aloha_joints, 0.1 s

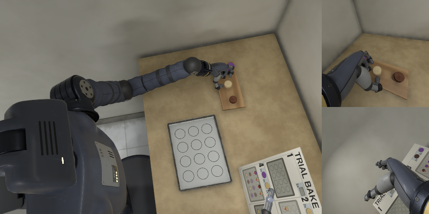R joints 6 38 -12 131 -27 -41 149, 556 -247 370, 81 56 17, 55 -83 11, 96, tips 15 -12 123, 21 106 124, 4 106 125, -13 107 122, -28 104 102. L joints 18 23 -6 92 21 -61 48, 629 283 53, 26 -43 -87, -86 -52 0, 30, tips 16 -16 107, 16 -78 107, 6 -44 75, -10 -40 66, -22 -39 60. Torso joints 768. Camera 320 -185 1091, -1 40 -92, 95 -27 -12
[0.309, 0.396, -0.107, 1.600, 0.369, -1.059, 0.844, 0.31, 0.016, -0.016, 0.107, 0.016, -0.078, 0.107, 0.006, -0.044, 0.075, -0.010, -0.040, 0.066, -0.022, -0.039, 0.060, 0.101, 0.664, -0.206, 2.289, -0.480, -0.723, 2.603, 1.00, 0.015, -0.012, 0.123, 0.021, 0.106, 0.124, 0.004, 0.106, 0.125, -0.013, 0.107, 0.122, -0.028, 0.104, 0.102, 0.768]

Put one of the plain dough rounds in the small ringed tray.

[0.316, 0.386, -0.109, 1.563, 0.373, -1.025, 0.835, 0.29, 0.016, -0.018, 0.106, 0.016, -0.076, 0.107, 0.006, -0.043, 0.075, -0.010, -0.040, 0.067, -0.021, -0.039, 0.060, 0.102, 0.664, -0.207, 2.288, -0.479, -0.722, 2.603, 1.00, 0.015, -0.012, 0.123, 0.021, 0.106, 0.124, 0.004, 0.106, 0.125, -0.013, 0.107, 0.122, -0.028, 0.104, 0.102, 0.768]
